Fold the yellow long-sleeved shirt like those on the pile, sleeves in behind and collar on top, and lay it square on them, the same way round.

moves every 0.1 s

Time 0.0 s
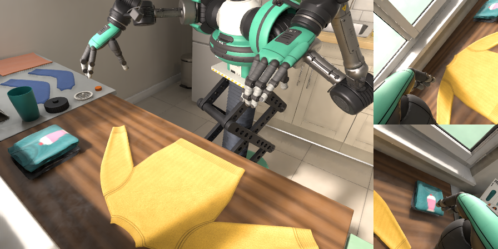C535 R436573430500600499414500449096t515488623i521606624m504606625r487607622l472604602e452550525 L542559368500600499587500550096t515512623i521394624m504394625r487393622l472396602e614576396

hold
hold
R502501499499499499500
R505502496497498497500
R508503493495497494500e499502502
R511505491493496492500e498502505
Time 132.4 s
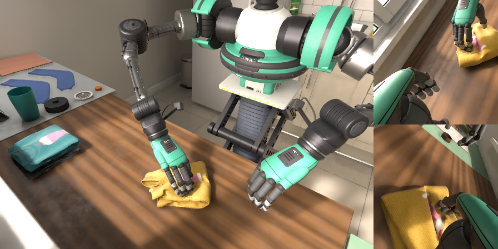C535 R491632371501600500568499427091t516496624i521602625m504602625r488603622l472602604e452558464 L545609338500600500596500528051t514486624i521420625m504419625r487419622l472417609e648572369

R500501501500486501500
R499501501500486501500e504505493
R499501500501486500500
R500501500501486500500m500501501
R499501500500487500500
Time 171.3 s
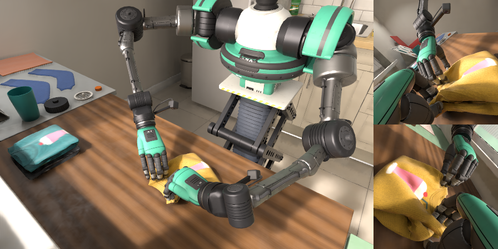C535 R478634381505599486535485408037t515521624i521574625m504573625r488573622l472575610e447551481 L495627353471591531563542435000t517456622i519440626m503444625r487449622l473448609e588595368

R501501498498500499500t501517497i500492499m500496499r500496500l500496500
R501501498498500499500t499500500i500499500m500498500l500499500
Rt499496501i500496500m500496500r500498500l500498500
R500501499498500500500t500502500m500499500r500497500l500496500
R501501499498500499500t502518495i500491498m500496499
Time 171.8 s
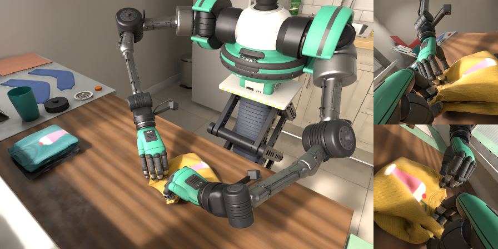C535 R478634380507598482535481408026t515528624i521569625m504569625r488568622l472570610e447552481 L495627353471591531563542435000t517456622i519440626m503444625r487449622l473448609e588595368

R501501499498500499500t503528490i500486496m500493498r500497500
R500501499t502519492i500488497l500498499
Rt501507498i500493499r500497500l500497499
Rt500502500i499495499m500498500r500497500l500497500
Rt500499501i499496499r500497500l500497500
Rt499497502i500498500m500499501r500497500
Rt499495502i500499500m500500501l500498500
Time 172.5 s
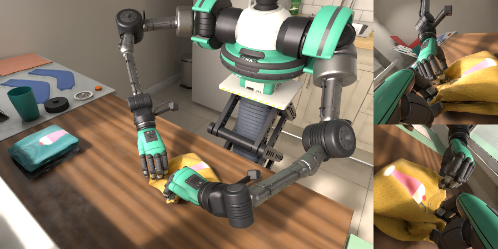C535 R479635379508598480535479409005t516543621i521563624m504563624r488562622l472564609e447553482 L495627353471591531563542435000t517456622i519440626m503444625r487449622l473448609e588595368

Rt499495502i500500501
Rt500496501r500499500l500498500
Rt500496501
Rt500497501r500499500
Rt500497501i500501500
R500500500501500500500m500501500
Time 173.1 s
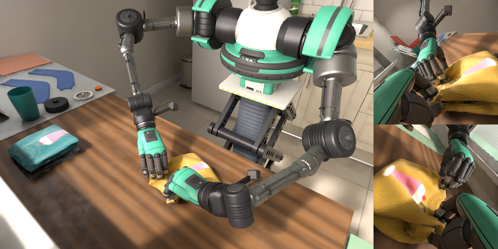C535 R479634379508598480535479409012t515536623i521563625m504563625r488559622l472561609e447553482 L495627353471591531563542435000t517456622i519440626m503444625r487449622l473448609e588595368

R499498499502500501500t500495501i500502500m500502500r500503500l500503500
R499496498503500501500t500491501i500504501m500504501r500507500l500507500e501492494
R500495498503500501500t500490501i500505501m500504501r500509500l500509500
R500495498503500501500i500504500m500503500
R500494498503500501500t500495500i500505500m500503500r500505500l501505500
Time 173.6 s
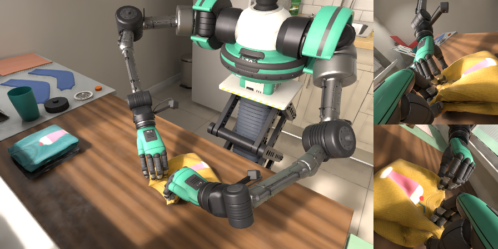C535 R478632379506599486535485408028t515525625i521568625m504568625r488569622l472571609e447550479 L495627353471591531563542435000t517456622i519440626m503444625r487449622l473448609e588595368

R500495498503500501500
R501497496502500501500i500502500
R501500495501500501500
R501502497501500501500
R500504499
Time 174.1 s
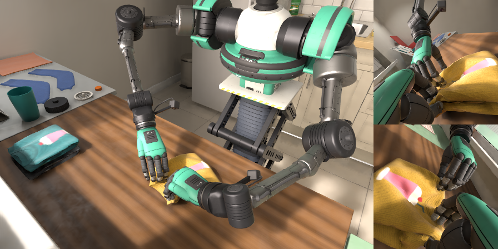C535 R479632377504599489536488407032t515523624i521571625m504570625r488571622l473573609e448549477 L495627353471591531563542435000t517456622i519440626m503444625r487449622l473448609e588595368

R500504500
R501504500501500500500
R500504500
R500503500
R500502501i500499500
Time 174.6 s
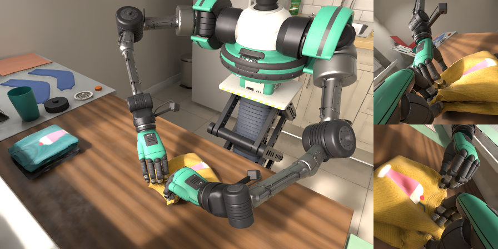C535 R479634377504599490536489407032t515523624i521571625m504570625r488571622l473573609e448550476 L495627353471591531563542435000t517456622i519440626m503444625r487449622l473448609e588595368

hold
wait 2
R501501500499500500500t500502500m500499500r500496500l500496500
R501501500498500500500t500507498i500496499m500498499r500494500l500494500
R501501500497500499500t501515497i500493499m500496499
R500501499497500499500t502520494i500489497m500494498
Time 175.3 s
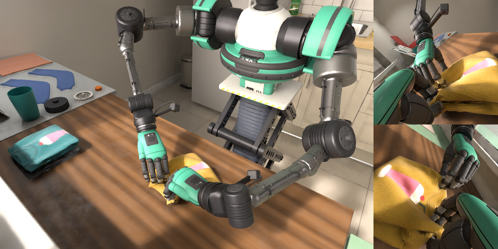C535 R479635377505599487535486408023t515530623i521568625m504568625r488566622l473567609e448551476 L495627353471591531563542435000t517456622i519440626m503444625r487449622l473448609e588595368

Ri500491498r500498500l500498500
Rt501507498m500496499r500497500l500497500
R500500500t499498501i500498500m500499500r500497500l500497500
Rt499495503i500499501m500500501r500497500
Rt499494503i500500501l500498500
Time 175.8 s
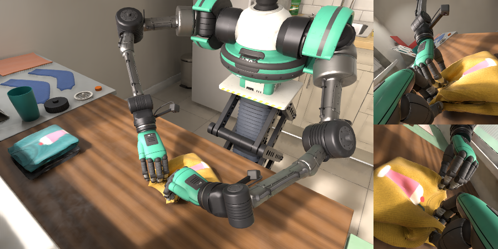C535 R479635376505599485535485408008t516539621i521562624m504563624r488562622l473564609e448551477 L495627353471591531563542435000t517456622i519440626m503444625r487449622l473448609e588595368

Rt499495502r500498500l500498500
Rt500496501m500499500r500498500l500497500
hold
Rt500496501i500501500
Rm500500501
R500501501
R499500502502500500500t499495501i500502501m500502501r500502500l500503500
R498500503504500501500t499494501i500503501m500503500r500506500l500506500
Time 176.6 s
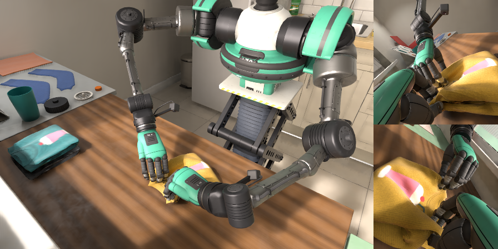C535 R479634377505599486535485408015t516534623i521564625m504563625r488559622l473561609e448551477 L495627353471591531563542435000t517456622i519440626m503444625r487449622l473448609e588595368

R498499504506500502500t499489501i500507500m500508500r500508499l500509500
R498499504506500503500t500495501i500502500m500503500r500506500
R499500504t500492501i500506500m500506500r500509500l500509500
R499500503t500497500i500503500m500502500r500505500l500504500
R498500503t500493500i500508500m500507500r500508500l500508500
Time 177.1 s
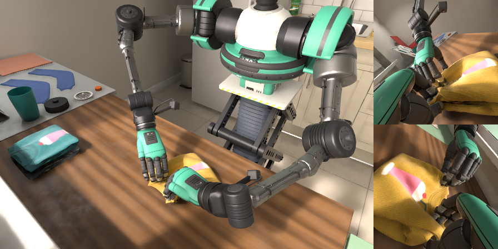C535 R478634379502600493536493407035t515522624i521573625m504571625r488572621l473574609e448549476 L495627353471591531563542435000t517456622i519440626m503444625r487449622l473448609e588595368

R499500503t500499500i500503500m500501500r500501500l500501500
R499501504t500494500i499507500m500506500r500506500l500506500
R499501503t500498500i499504500m500502500r500502500l500502500
R499500503t500492500i500509500m500507500r500507500l500507500
R498500503t500497500i500504500m500502500r500502500l500502500
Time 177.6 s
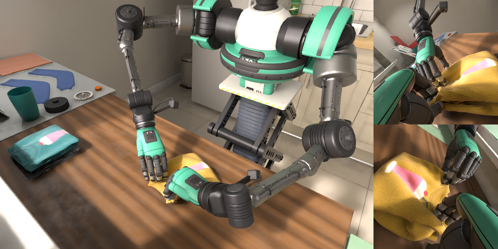C535 R477634381502600493536493407051t514515625i521582625m504579625r488579622l472582609e447549478 L495627353471591531563542435000t517456622i519440626m503444625r487449622l473448609e588595368

R498501503t501493500i500508500m500507500r500507500l500506500
R499501503t501498500i500504500m500502500r500503500l500502500
R499500504t500493500i500508499m500507500r500507500l500507500
R499500503i500507499r500505500
R499501502500500499500
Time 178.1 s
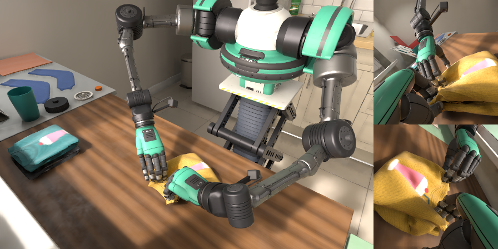C535 R476634383503600493536493407067t515507625i521591624m504587625r488587622l472590609e447549480 L495627353471591531563542435000t517456622i519440626m503444625r487449622l473448609e588595368

R500501501499500499500t501500500i501500500m501500500r500499500l500499500
R500501500t500501500i500498501r500499500
R501501499499500500500t500502500i500496501m500497500r500498500l500497500
R501500498499500500500t500502500i500496501m500499500r500496500l500496500
R501500498499500500500t500509500i500493501m500498500r500496500
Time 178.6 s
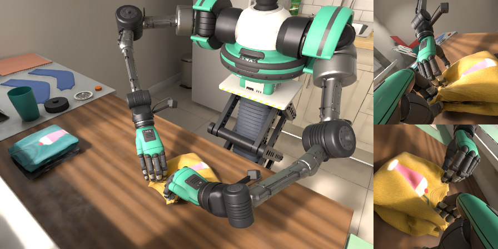C535 R476635382503600491536491407064t515508625i521589625m504585625r488585622l472586609e447550480 L495627353471591531563542435000t517456622i519440626m503444625r487449622l473448609e588595368

R501501498t501519498i500489500m500496499r500497500l500498500
Rt502528495i500484499m500492499r500497500l500498500
R500501500500500500500t500495500i500501499m500498500r499500500l500501500
R500501500t499495502i500499500m500499501r500499500l500499500
Rt499483502i500504500m500503501r500501500l500501500
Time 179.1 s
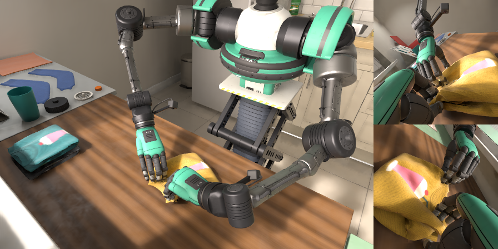C535 R477635382504599490536490407045t515520624i521580625m504580625r487581622l472583609e447550480 L495627353471591531563542435000t517456622i519440626m503444625r487449622l473448609e588595368

hold
Rt500492500m500501500
Rt500494500
hold
Rt499500500i500499501m500498500r500498500l500498500
R500501500499500499500t500506500i500498501r500494500l500494500
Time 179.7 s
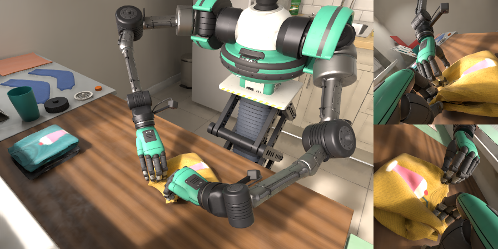C535 R477635381504599490536489407054t515512624i521581626m504581626r487581622l472583609e447550480 L495627353471591531563542435000t517456622i519440626m503444625r487449622l473448609e588595368

R500502499497500499500t500511499i500495500m500497499
R500502498497500499500t501519498i500491499m500496499r500496500l500496500
R500503498497500499500t502523496i500488498m500494499r500497500l500497500
Rt500494501i500500499m500499501r500501500l500501500
Ri500504501m500501501r500502500
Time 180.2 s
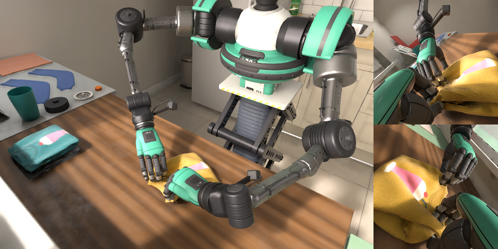C535 R477635380505599485535484408033t516527623i521574625m504576625r487576622l472578609e447552481 L495627353471591531563542435000t517456622i519440626m503444625r487449622l473448609e588595368

Rt499486502i500505501
Rt499490501i500503501
Rt499491501
Rt499490501
hold
Ri500498500m500498500r500498500l500498500
R500504501498500499500
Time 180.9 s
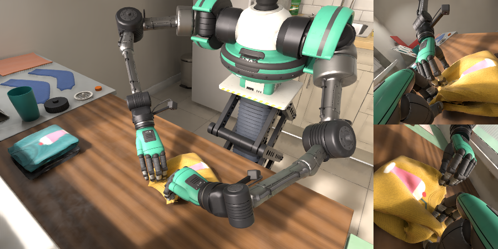C535 R477634380505599485535484408043t515519624i521577626m504576626r487576622l472578609e447552481 L495627353471591531563542435000t517456622i519440626m503444625r487449622l473448609e588595368

R500504501496500498500t499498501i500497500m500497500r500497500l500497500
R500505501495500498500t500502500m500499500r500494500l501495500
R501506500495500498500t501509499i500495499m500498499l501495500
R501507500495499498500t501517497i500491498m500496499r500496500l500496500
R502508499495500498500t502522495i500489498m500495499
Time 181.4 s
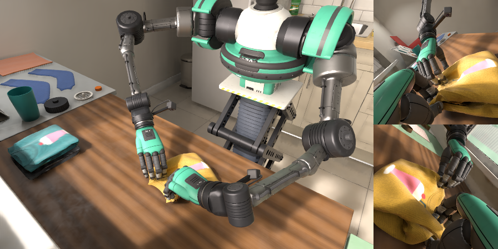C535 R477635380509597477535476410026t515530623i521569625m504572625r487570622l472572609e446555484 L495627353471591531563542435000t517456622i519440626m503444625r487449622l473448609e588595368

Rm500495499r500497500l500497500
R501503499498500499500t499487503i500504501m500501501r500502500l500502500
Rt498480504i500506501r500503500
Rt498479504i500507502
Rt498480503i500504501
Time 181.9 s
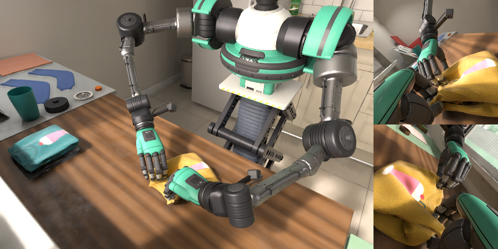C535 R478635379510596474534472410027t516530623i521573626m504572625r487572622l472574609e446557485 L495627353471591531563542435000t517456622i519440626m503444625r487449622l473448609e588595368

Rt499480503
Rt498479502
Rt498479502i500499500
R500506503t499489502i500498500r500498500l500498500
R501507502498499499500t499500500i500496499m500498499r500494500l500494500
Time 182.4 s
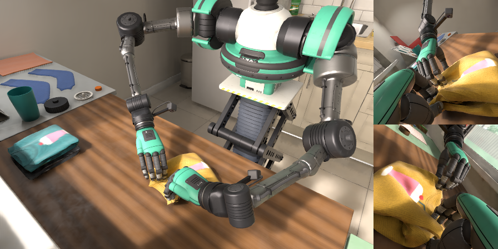C535 R478634379510596474534472410031t515526624i521572626m504572625r487571622l472572609e446557485 L495627353471591531563542435000t517456622i519440626m503444625r487449622l473448609e588595368

R501507501495499498500t500507499i500494499m500497499 L499500500
R501508501493500497500t501514497i500491498m500495499
R502508498493500497500t502521494i499488497m500494499
R503505497493500497500t502519493i499488496m500493498r500498500l500498500
R502503498493500498500t501511496i500490498r500497500l500497500
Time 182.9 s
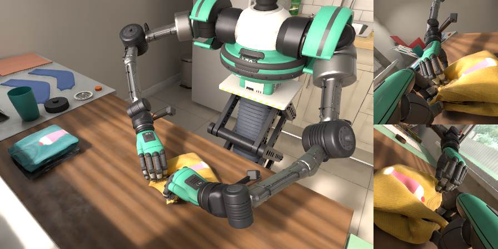C535 R479636378514592464533461414007t516543620i520564624m504565624r487566622l472567609e447568491 L495627353471591531563542435000t517456622i519440626m503444625r487449622l473448609e588595368

R500502500496501499500t501505499i500493499m500497500r500496500l500496500
Rt500501500i500494499
Rt500499501i500495499m500499500r500497500l500497500
Rt500497502i500496500
Rt499494502i500498500m500500501r500498500
Rt499493502i500499500
R500503501l500499500
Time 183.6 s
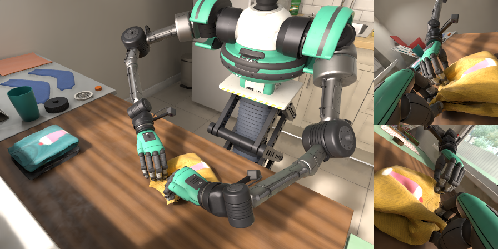C535 R479635378515591460532458415009t516540621i521565625m504564625r487560622l472561609e448571493 L495627353471591531563542435000t517456622i519440626m503444625r487449622l473448609e588595368

Rt499493503r500499500
hold
R500503501500500500500t499496502i500497500m500499500
R500504500498500499500t500497501i500496499m500498499r500499500
R501504500497500499500t500502499i500493498m500497499l501499500
R501504500497500499500t501510497i499490497m500495498r500499500
R501503499498499499500t502517493i499486496m500493498
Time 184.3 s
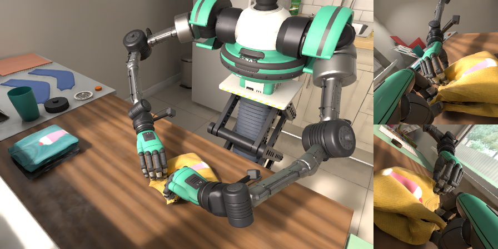C535 R479635378516589457531454417006t516541621i521563625m504562625r487558622l473560609e449575495 L495627353471591531563542435000t517456622i519440626m503444625r487449622l473448609e588595368

R501502499t502520491i499485494m500493497
Rt502520491i500483494m500492497r500499500l500499500
hold
Ri499483494m501492497r500498500l500499500
Rt502520490l500498500
R501501499i499482494
Rm500492497
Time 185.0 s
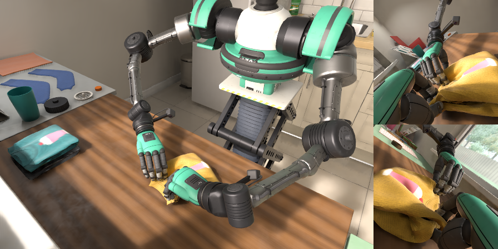C535 R479635377517588456532453418004t516543621i521563626m504561625r487556622l473558609e450577496 L495627353471591531563542435000t517456622i519440626m503444625r487449622l473448609e588595368

hold
R501501500t502521490m500491497r500499500
hold
Ri499481493l500499500
Rt502522489m501491496r500498499
R500499500i498481493
R500495501 L500499500
R501491501
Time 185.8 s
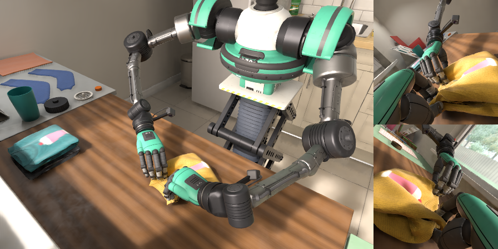C535 R479634378517588457532453417003t516543622i520562626m504560625r487554621l473557609e449576496 L495627353471591531563542435000t517456622i519440626m503444625r487449622l473448609e588595368

R501488501 L500498501
R500488501501500500500 L500498501
R500488501 L501498501
R501488500501500501500e496482497 L501497501
R501488500e495479496 L501496501
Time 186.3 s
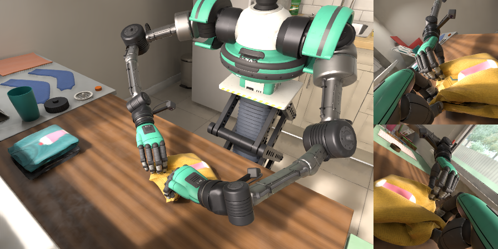C535 R479628378516589458532455417003t516543622i520562626m504560625r487554621l473557609e447569495 L495626353471591531563542435000t517456622i519440626m503444625r487449622l473448609e589595368

R501488501501501500500e496481497 L501495501
R501489502502501500500e497482498 L501495501
R502487501 L501492501
R503489502502501501500 L502491501
R501492502 L502493501
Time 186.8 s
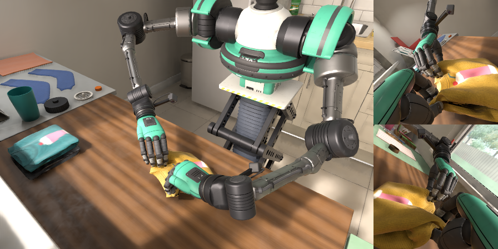C535 R480622379514590460531457415003t516543622i520562626m504560625r487554621l473557609e446557493 L496622354471591530563542435000t517456622i519440626m503444625r487449622l473448609e590595368

R500494500 L501496500
hold
hold
hold
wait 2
R501491502 L502491503499499500500
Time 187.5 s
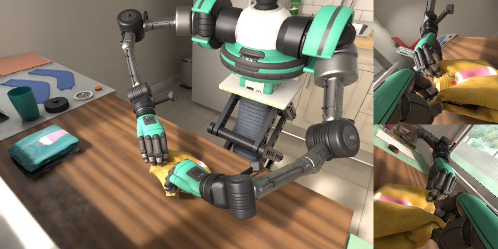C535 R480621379515591460531458415003t516543622i520562626m504560625r487554621l473557609e446555493 L496622354471591531563542435000t517456622i519440626m503444625r487449622l473448609e590595368

R502483504500499501500 L504483505499497500500
R503480504500498501500 L506479505499496500500
R503481504501497501500 L506480505499496500500
R502481503501497501500 L505481504499496501500
R501481502500497501500 L504482504499496501500
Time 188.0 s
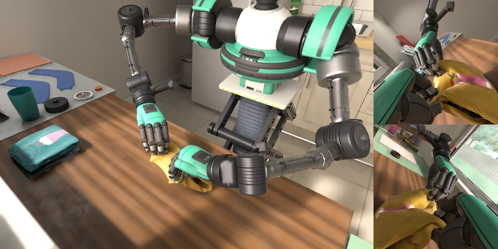C535 R481612381514591461535459416003t516543622i520562626m504560625r487554621l473557609e445551496 L498612356468591526567541438000t517456622i519440626m503444625r487449622l473448609e597595367

R501481501500497501500 L504482504500496500500
R501482502500497501500 L503482504500496500500
R500482501500498501500 L503483504499496501500
R499483500500497501500 L503483504498495501500e512496496
R499483500500497502500 L502483503498494501500
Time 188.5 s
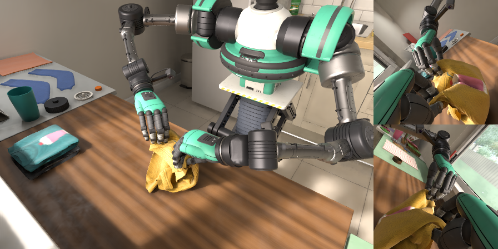C535 R481602381514591462541460418003t516543622i520562626m504560625r487554621l473557609e446550499 L500602358466591521572540443000t517456622i519440626m503444625r487449622l473448609e602594366

R499484500500497502500 L502483503499494501500
R499483499499497502500e500494501 L502484504499494500500
R498484499499496502500 L502484504498494500500
R498484499500496502500 L502484503498494501500
R497485499500496502500 L502484503498493501500
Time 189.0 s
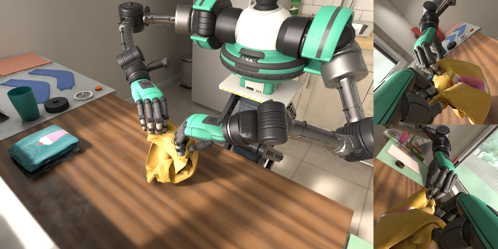C535 R480593381513592462547461421003t517543622i520562626m504559625r487554621l473557609e446548499 L501593359463592514578539450000t516456622i519440626m503444625r487449622l473448609e607593364

R497485498499496502500 L501485504498493501500
R497485498499496502500 L501485503497493501500
R496486498500496503500 L501486503497493500500
R496487498500496503500 L500487503498493500500
R498491498 L500492502499495500500
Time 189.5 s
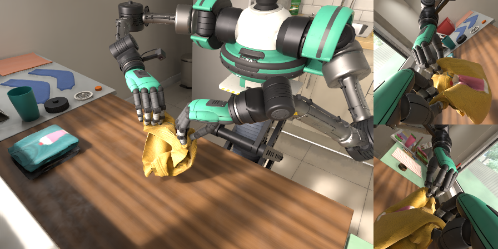C535 R478586380511592462555463425003t517543622i520562626m504559625r487554621l473557609e446548497 L501586361461592504583537460000t516456622i519440626m503444625r487449622l473448609e610591363

hold
hold
hold
hold
hold
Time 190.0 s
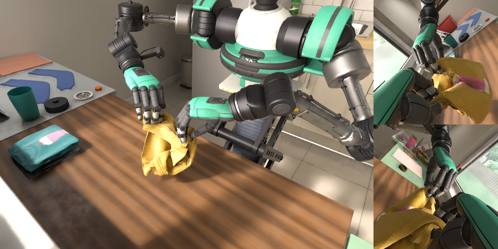C535 R478585380511592462556463426003t517543622i520562626m504559625r487554621l473557609e446547497 L501585361461592503584537461000t516456622i519440626m503444625r487449622l473448609e610590363

hold
hold
hold
hold
hold
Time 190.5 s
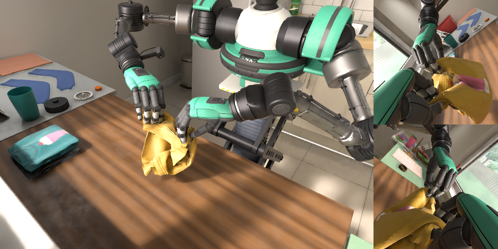C535 R478585380511592462556463426003t517543622i520562626m504559625r487554621l473557609e446547497 L501585361461592503584537461000t516456622i519440626m503444625r487449622l473448609e610590363

hold
hold
hold
hold
hold
